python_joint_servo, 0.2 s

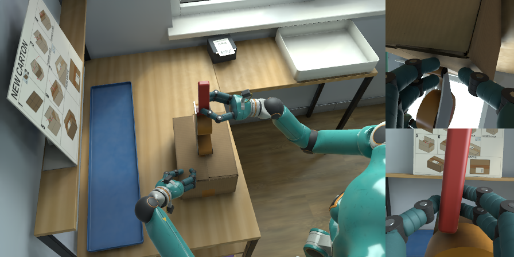R joints 61 23 -1 118 33 -43 87, 640 -80 336, 81 55 20, 54 -83 9, 16, tips 0 -16 146, 12 19 147, -12 15 145. L joints 94 53 -52 63 -49 71 33, 637 72 151, -3 -86 -51, 97 9 -22, 21, tips 0 18 144, 12 -19 144, -12 -20 146. Torso joints 372. Base. Camera 358 523 1144, 28 -51 -81, -89 -45 -2
right.servo_j([1.062, 0.402, -0.009, 2.053, 0.575, -0.756, 1.524])
right.gripper.move(0.016)
right.move_thumb(0.000, -0.016, 0.146)
right.move_index(0.012, 0.019, 0.147)
right.move_middle(-0.012, 0.015, 0.145)
left.servo_j([1.639, 0.924, -0.916, 1.097, -0.851, 1.232, 0.571])
left.gripper.move(0.021)
left.move_thumb(0.000, 0.018, 0.144)
left.move_index(0.012, -0.019, 0.144)
left.move_middle(-0.012, -0.020, 0.146)
torso.move(0.372)
base.move(0.000, 0.000, 0.000)

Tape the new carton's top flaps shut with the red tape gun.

right.servo_j([1.059, 0.330, -0.048, 2.096, 0.476, -0.803, 1.540])
right.gripper.move(0.001)
right.move_thumb(0.000, 0.010, 0.132)
right.move_index(0.012, -0.005, 0.137)
right.move_middle(-0.012, 0.000, 0.139)
left.servo_j([1.626, 0.910, -0.927, 1.083, -0.865, 1.226, 0.555])
left.gripper.move(0.030)
left.move_thumb(0.000, 0.024, 0.145)
left.move_index(0.012, -0.024, 0.147)
left.move_middle(-0.012, -0.023, 0.146)
torso.move(0.371)
